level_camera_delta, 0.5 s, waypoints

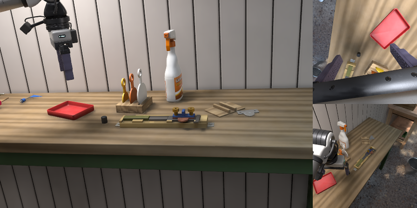R -280 237 976, 0 100 0, -38 0 93, 110. Base. Camera 401, -3 35 94, 100 9 0

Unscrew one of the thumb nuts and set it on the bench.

R500500500 B561459500
